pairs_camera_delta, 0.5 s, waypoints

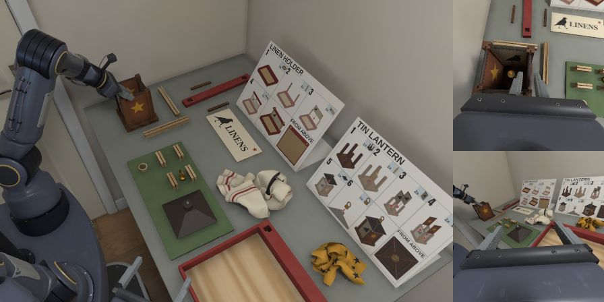R -141 268 794, 36 -58 73, 93 31 -20, 110. L -362 -208 1346, 53 27 80, 50 66 -55, 24. Base. Camera 1860, 0 -65 -76

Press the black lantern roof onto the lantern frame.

R: position x=+0 y=+0 z=+0 rotation rx=+0.0 ry=+0.0 rz=+0.0 | L: position x=+23 y=+55 z=-68 rotation rx=+0.1 ry=+7.6 rz=+9.0 grip=+34 | base forward=+0 left=+0 turn_left=+0.0
